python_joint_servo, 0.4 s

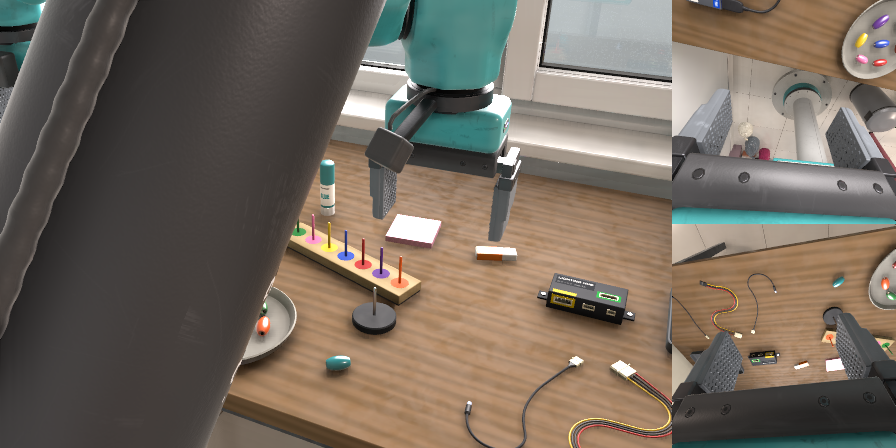R joints -11 25 112 -26 50 29, 564 -235 287, 0 0 -100, 0 100 0, 94. L joints -6 30 102 -25 53 22, 618 279 277, 0 0 -100, 0 -100 0, 94. Camera 28 -360 584, 80 34 -50, 39 -92 -1
right.servo_j([-0.190, 0.440, 1.950, -0.455, 0.873, 0.507])
right.gripper.move(0.094)
left.servo_j([-0.099, 0.528, 1.773, -0.440, 0.925, 0.381])
left.gripper.move(0.094)

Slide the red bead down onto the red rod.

right.servo_j([-0.208, 0.460, 1.955, -0.471, 0.857, 0.499])
right.gripper.move(0.083)
